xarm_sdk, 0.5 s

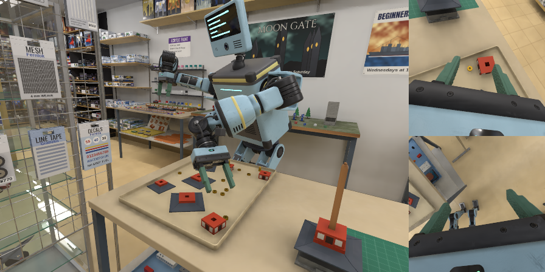R 438 -278 314, 17 0 -98, 0 -100 0, 110. L 614 458 99, 18 75 -64, 97 -24 -1, 64. Base. Camera 976 865 386, -58 -78 -25, -81 59 3
right.set_servo_cartesian([438.1, -278.0, 314.2, -179.7, -10.0, -0.3])
right.set_gripper_position(850)
left.set_servo_cartesian([613.8, 457.7, 98.7, -179.5, -50.3, 75.9])
left.set_gripper_position(494)
base.move(0.0, 0.0, 0.0)

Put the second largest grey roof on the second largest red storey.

right.set_servo_cartesian([438.2, -278.1, 314.0, -179.7, -10.0, -0.3])
left.set_servo_cartesian([651.9, 354.3, 83.5, -179.7, -50.0, 61.5])
base.move(0.0, -0.1, 0.0)
